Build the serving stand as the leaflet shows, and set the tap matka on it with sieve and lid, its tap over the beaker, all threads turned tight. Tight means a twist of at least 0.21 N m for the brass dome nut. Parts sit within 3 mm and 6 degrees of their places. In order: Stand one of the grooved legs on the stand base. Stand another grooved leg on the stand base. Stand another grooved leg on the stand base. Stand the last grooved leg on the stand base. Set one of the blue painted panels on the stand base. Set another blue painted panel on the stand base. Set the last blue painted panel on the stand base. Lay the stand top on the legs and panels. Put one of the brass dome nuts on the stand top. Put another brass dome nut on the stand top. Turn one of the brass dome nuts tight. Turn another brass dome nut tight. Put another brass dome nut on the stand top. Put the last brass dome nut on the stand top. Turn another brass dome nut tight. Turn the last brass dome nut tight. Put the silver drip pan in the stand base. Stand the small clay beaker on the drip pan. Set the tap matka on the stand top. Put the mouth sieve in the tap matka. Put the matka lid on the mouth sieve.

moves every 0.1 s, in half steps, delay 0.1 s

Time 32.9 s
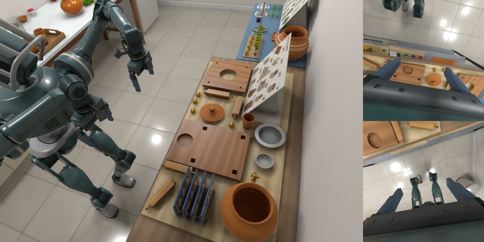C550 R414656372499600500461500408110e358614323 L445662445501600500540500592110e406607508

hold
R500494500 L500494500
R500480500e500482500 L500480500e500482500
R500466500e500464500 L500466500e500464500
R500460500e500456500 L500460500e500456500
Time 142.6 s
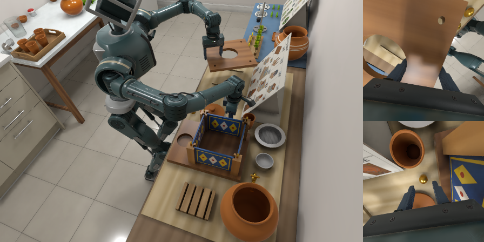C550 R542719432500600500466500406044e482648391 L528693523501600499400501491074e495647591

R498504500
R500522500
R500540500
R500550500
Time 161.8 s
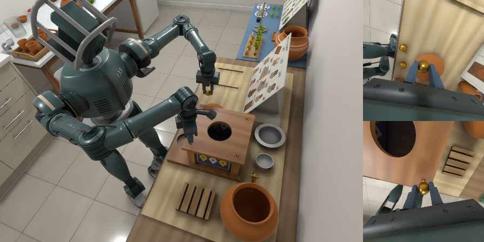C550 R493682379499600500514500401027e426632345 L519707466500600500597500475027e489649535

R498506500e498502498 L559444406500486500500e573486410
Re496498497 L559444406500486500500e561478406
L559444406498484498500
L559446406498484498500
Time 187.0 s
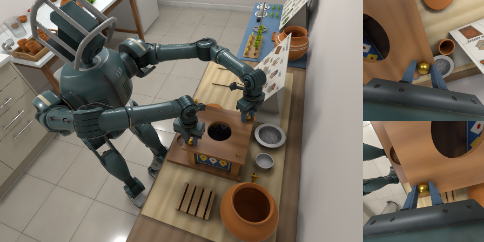C550 R493692379500600500589499455027e425617352 L554690407500600500580500560036e515644471

R502502500500506500500
hold
hold
R502502500500500500510
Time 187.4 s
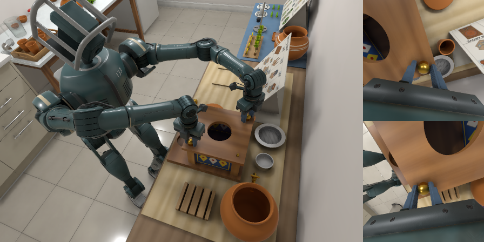C550 R493692379500600499587500451027e425617353 L554690407500600500580500560036e515644471

R502502500500500500509
hold
hold
R500502502500492500500
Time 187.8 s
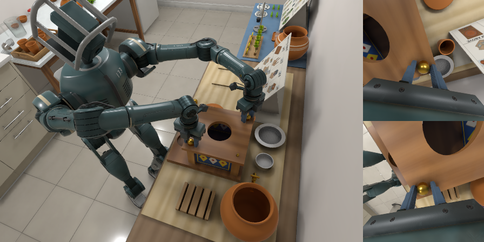C550 R493692379500600499587500451035e425617353 L554690407500600500580500560036e515644471

R500502502500456500500
R498502502500416500500
R498502498500398500500
R501502496500394500500
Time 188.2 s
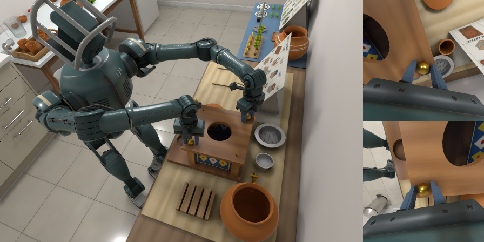C550 R493692380500600500599500490036e425618351 L554690407500600500580500560036e515644471

R501502496498394500500
R500502498498394500500
R500502498500394500500
R500502498500394500500
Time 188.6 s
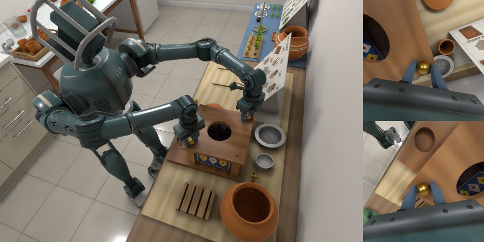C550 R493692379500600499577500563035e426623348 L554690407500600500580500560036e515644471

R502502498500394500500
R502502500500394500500
R500502500500394500500
R500502500500396500500
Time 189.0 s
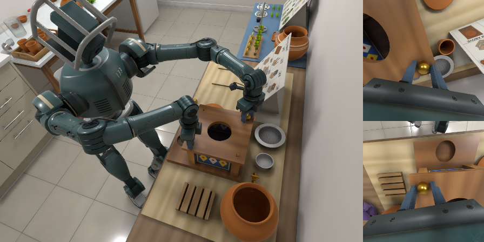C550 R493692379500600500510500600036e426627346 L554690407500600500580500560036e515644471

R500502500498394500500
R500502500500394500500
R498502500500394500500
R498502498500402500464e497506495
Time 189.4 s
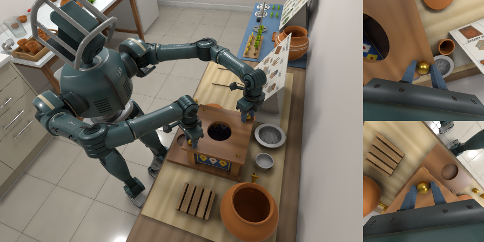C550 R493692379500600500437500577036e426630345 L554690407500600500580500560036e515644471

R500502498500438500500
hold
hold
R500502498500506500500
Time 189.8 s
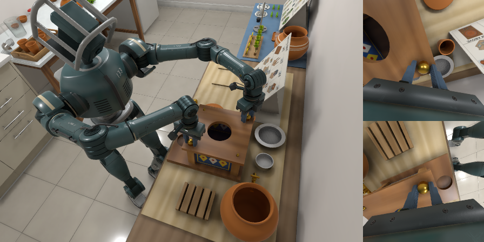C550 R493692379500600500413500549027e426631345 L554690407500600500580500560036e515645471

R500502498500544500500
R500502498500586498500
R502502500500608498500
R502502500500612500500
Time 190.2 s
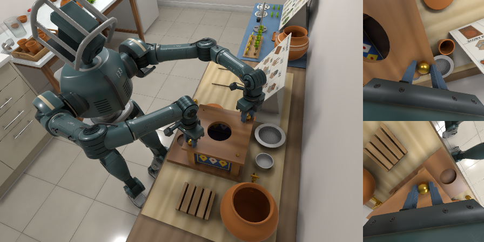C550 R493692379500600500439500579028e426630345 L554690407500600500580500560036e515645471

R502502500500610500500
R502502500500610498500
R500502500500610498500
R500502502500610500500e500476512
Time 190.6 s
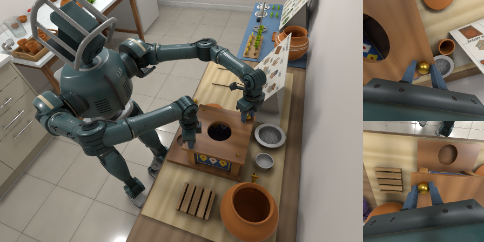C550 R493692379500600500515500599028e426628346 L554690407500600500580500560036e515645471

R500502502502610500500
R502502502502610500500
R502502502500610500500
R502502502500610498500
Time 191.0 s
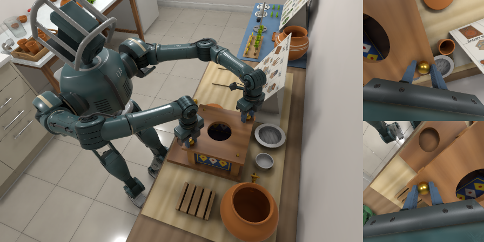C550 R493692379500600499582501558028e426623348 L554690407500600500580500560036e515645471

R502502502502610498500
R501502504502610498500
R501502504502610500500
R504502503500602500500
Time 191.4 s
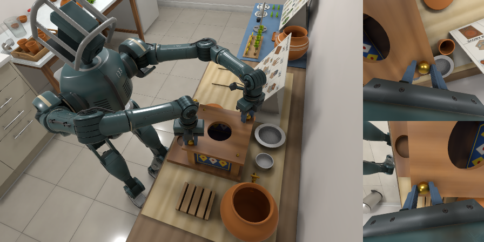C550 R493692379500600500598500481028e425620350 L554690407500600500580500560036e515645471

R502502500500564498500
R502502500500524498500
R500502498500506500500
hold
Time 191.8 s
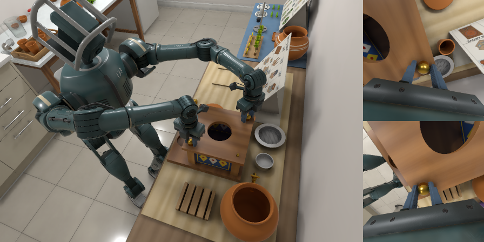C550 R493692379500600500584500446027e425617352 L554690407500600500580500560036e515645471

hold
hold
R500502500500502500513
hold
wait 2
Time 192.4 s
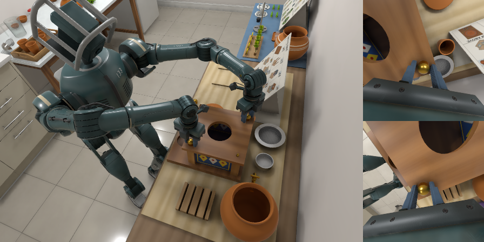C550 R493692379500600500583500445034e425617352 L554690407500600500580500560036e515645471

hold
hold
R500478502 L500478500
R494452497500498500500 L497456504500498500500
R474440477500496500500 L482446521500492500500
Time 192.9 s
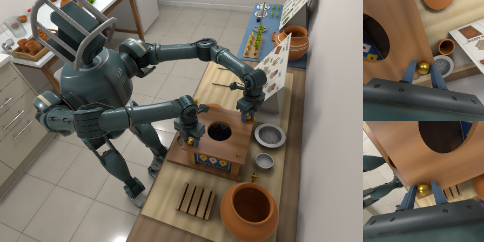C550 R493690379500600500583500445040e425617352 L555689407500600500580500560036e515644471

R448448453500494500500 L465456544500486502500
R426474431500492500500 L446484567499480504500
R414500418500488500500 L433516581501476504508
R409518415500488500500e412488430 L430536588501474504500e483516609
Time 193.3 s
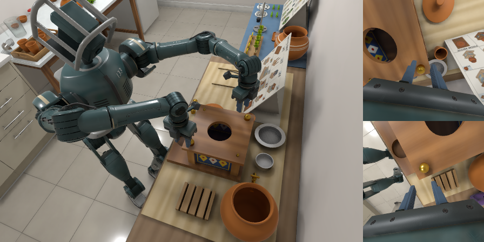C550 R483680370500600500586500448040e414610344 L547680416499600499574501567036e515642482

R410522417500490500500 L430540588501470506500
R413522422500490502500 L428542588503468507500
R422520428500490502500 L428542586503468507500
R440516441 L428544586502468509500
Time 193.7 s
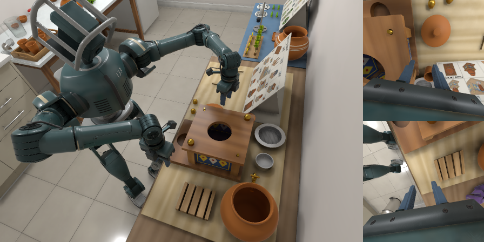C550 R464684352501600500590499455040e394609329 L532688434496600500558502581044e510646505

R459512461500496500500 L430542586502468509500
R479506482 L430542586503468507500
R493502495 L430542586503470507500
L431546584505470507500
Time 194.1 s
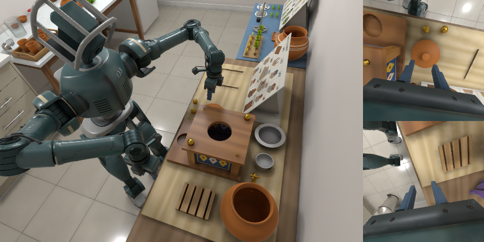C550 R454687343501600500591499459040e384611324 L517697453492600500537503593044e499649524

L433550581505472505500
L444558568503476505500e430500558
L455562554503480505500e443500542
L473556533504486503500e469498522
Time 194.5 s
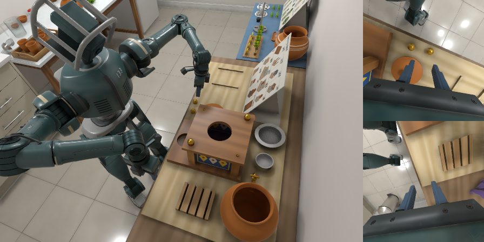C550 R454687343500600500591500459040e384611324 L503709470488599500517502599044e483649540

L487542516502490502500e490498508
L495524505e498500502
hold
R500500500
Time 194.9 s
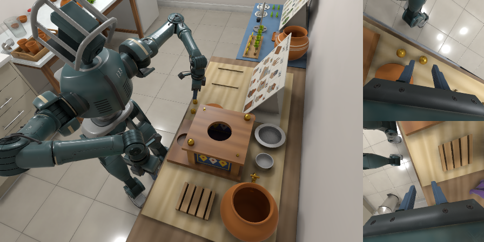C550 R454687343500600500591500459040e384611324 L499718475486599501509501600044e478649543

L502500500
L502504500
L500522500
L498542500
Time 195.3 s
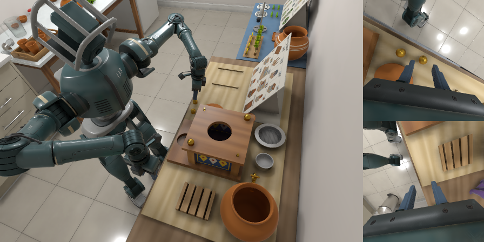C550 R454687343500600500591500459040e384611324 L500719475486599501509501600044e479649543

L500548500
L500546500500500498500
L500538500
L500530502
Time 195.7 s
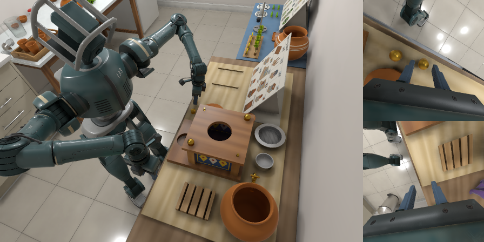C550 R454687343500600500591500459040e384611324 L499729475487599501509500600044e481649541

L500516500
L500504500500500500460
L500500500500500500460
L500500500500500500460
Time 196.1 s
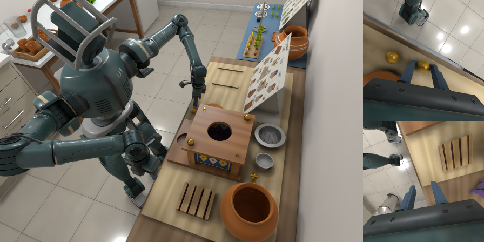C550 R454687343500600500591500459040e384611324 L499732475487599501509500600036e483649540

hold
hold
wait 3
R502502502500498500504 L500496500
R508506520500486500500 L500474500
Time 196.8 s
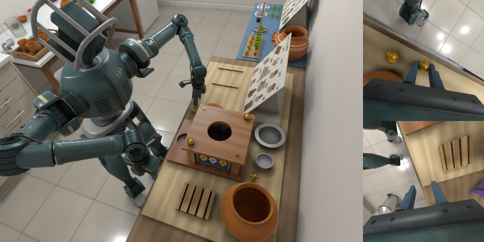C550 R454687343500600500591500459040e384611324 L499732475487599501509500600027e483649540

R518514544500472500500 L503448496
R527522570500452502500 L520426481
R533528590500434502500 L541414465
R537532595500422500500 L563418447
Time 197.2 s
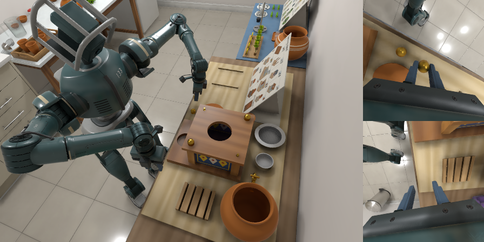C550 R458690354500600500599500485044e391612326 L502720472487599501509500600027e481649541

R535530592500420498500e571514532 L574430435
R534528588500418500500 L577438429
R534528588500418500500 L574446435
R534530586500420500500e539518518 L557458448e548492444
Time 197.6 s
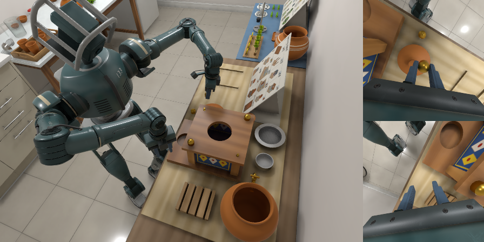C550 R466697374499600500590501545044e406616332 L518704459487599501509500600027e495650530

R534528586500420500500e565530545 L537470465e530488461
R535528590498418500500 L520484483
R535530594500418500500
R535530592500424500500
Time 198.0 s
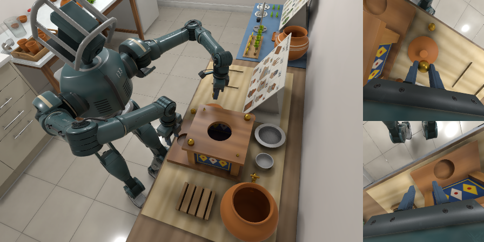C550 R474704396499600499541501591044e425625346 L525699452487599501509500600027e502648521

R534528588500430500500
R527522572500446498500 L500500500
R519516551500466498500
R510508524500484500500
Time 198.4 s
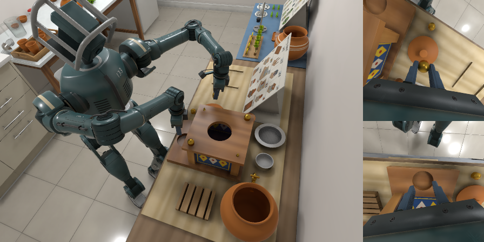C550 R480709411500600499504501600044e432630356 L525699452487599501509500600027e502648521

R503502507
hold
R500500500
hold
B499504503
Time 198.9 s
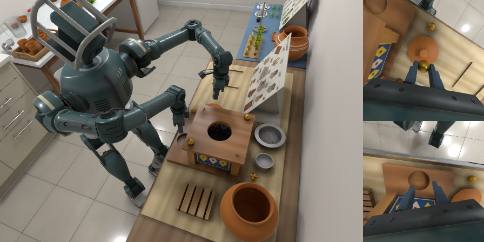C550 R481709413499600499500501600044e434632359 L525699452487599501509500600027e502648521

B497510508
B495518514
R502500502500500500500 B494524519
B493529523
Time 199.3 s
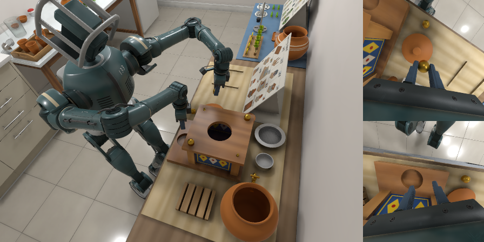C550 R484709420500600499497501600044e438632363 L527699461487599501506500600027e502648527

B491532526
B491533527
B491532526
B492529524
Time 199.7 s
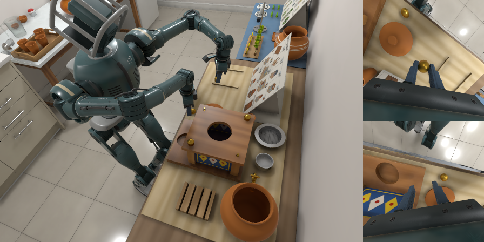C550 R491709441500600499489501599044e449632379 L530699485487599499498501600027e500648548

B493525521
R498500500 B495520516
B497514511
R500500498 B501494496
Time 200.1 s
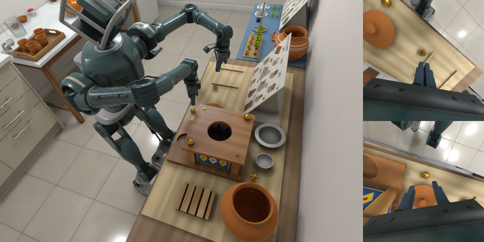C550 R495709456500600499483501599044e458632394 L532699503487599498493501600000e498648565

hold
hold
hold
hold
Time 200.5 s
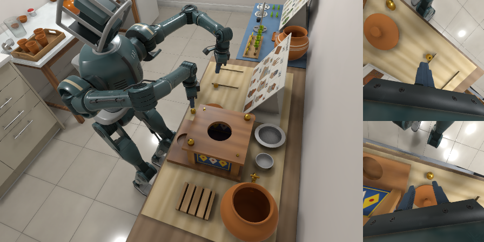C550 R494709452500600500485500599044e456632392 L531699497487599499494500600000e498648562

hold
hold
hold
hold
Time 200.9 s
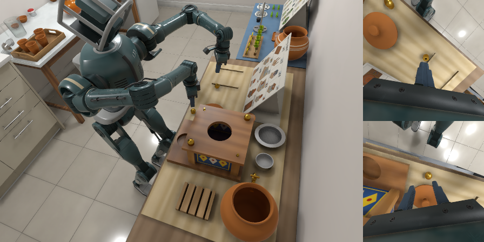C550 R494709453500600499484501599044e456632392 L532699499487599499494500600000e498648563

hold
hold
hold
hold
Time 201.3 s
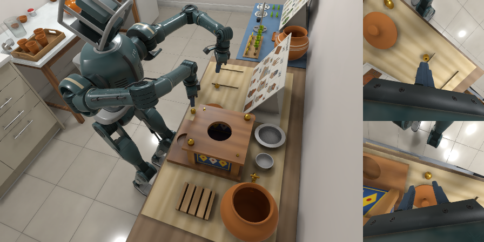C550 R494709453500600499484501599044e456632392 L532699499487599499494500600000e498648563

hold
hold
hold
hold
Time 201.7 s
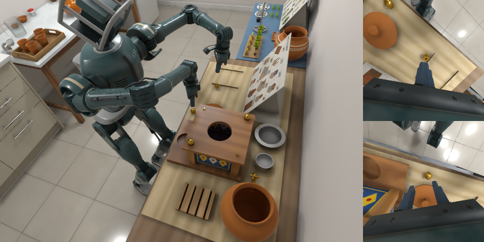C550 R494709453500600499484501599044e456632392 L532699499487599499494500600000e498648563

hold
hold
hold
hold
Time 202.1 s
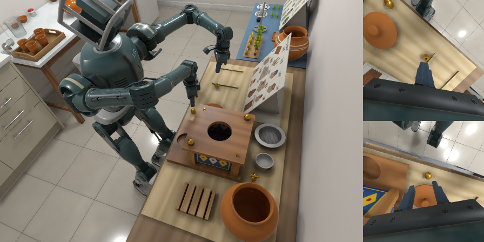C550 R494709453500600499484501599044e456632392 L532699499487599499494500600000e498648563

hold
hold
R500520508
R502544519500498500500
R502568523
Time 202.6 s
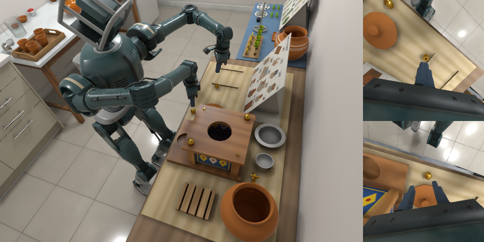C550 R494711454500600499484501599044e457633393 L532699499487599499494500600000e498648563

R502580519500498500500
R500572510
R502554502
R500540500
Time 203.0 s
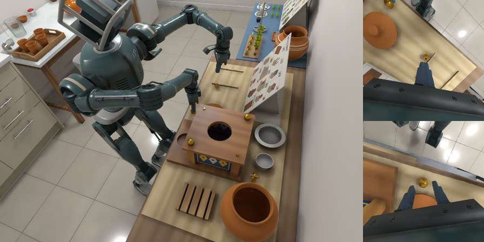C550 R494726457499600499483501598044e459642398 L532699499487599499494500600000e498648563

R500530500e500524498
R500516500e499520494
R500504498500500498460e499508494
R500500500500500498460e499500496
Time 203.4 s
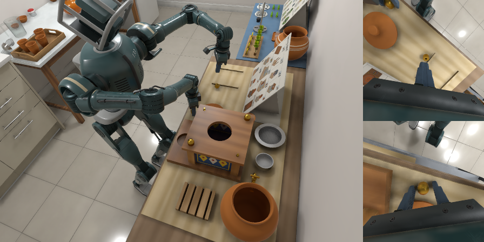C550 R494733457499600499483501598044e460647398 L532699499487599499494500600000e498648563

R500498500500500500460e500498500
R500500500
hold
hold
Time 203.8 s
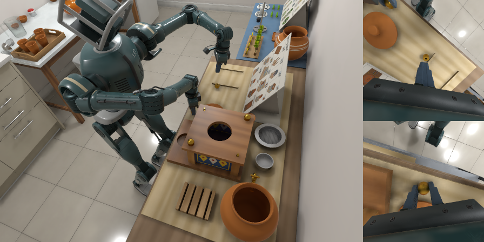C550 R494733457500600499483500598027e460647398 L532699499487599499494500600000e498648563

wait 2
R500496500 L500504500500498498538
R500476500 L497520504505492487500
R499454496 L493542507510484471500
R484442468 L490560508513474454500
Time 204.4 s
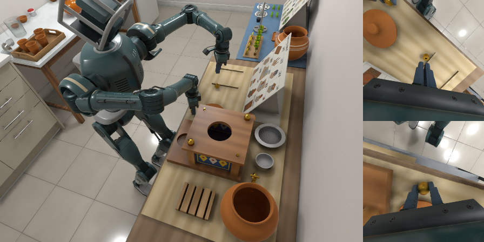C550 R495731457500600499483500598027e460646398 L532701499491600500491499600008e498649564

R471440437 L490566510511466443500
R460448413 L491558506508472451500
R452458401 L493542505503482466500
R449468394 L496522501501490482500
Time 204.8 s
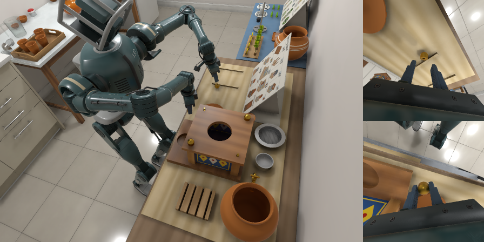C550 R489719446500600500483500598027e455636384 L529714501525596510470498595038e494651567

R448472390
R448476390e426472408 L500500500
R448478390e417474413
R448478392e408480417
